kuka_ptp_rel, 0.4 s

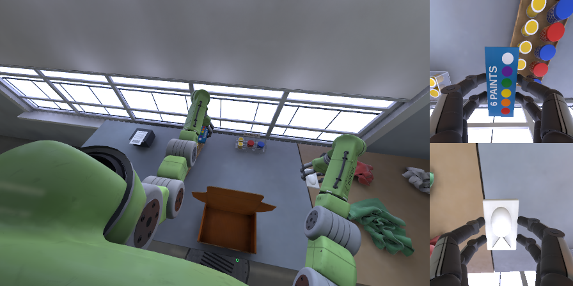R joints 9 11 56 38 48 -131 -64, 586 -279 933, 0 0 -100, -22 98 0, 53, tips 18 -34 147, 18 35 146, -18 34 146, -18 -35 146. L joints 15 28 39 34 44 -126 -48, 624 341 934, 0 0 -100, -21 98 0, 44, tips 18 30 146, 18 -30 146, -18 -30 146, -18 30 146. Torso joints 758. Base. Camera 110 31 1598, 56 26 -79, 41 -91 0

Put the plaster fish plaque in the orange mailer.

R: PTP_REL {A1 -0.05, A2 1.07, A3 -0.97, A4 -0.59, A5 -0.34, A6 0.48, A7 -0.27}
R: GRIP(37.9)
L: PTP_REL {A1 -0.13, A2 1.20, A3 -1.22, A4 -0.64, A5 -0.53, A6 0.76, A7 -0.35}
L: GRIP(29.9)
SET_base({forward -108.1, left -6.2, turn_left 0.71})
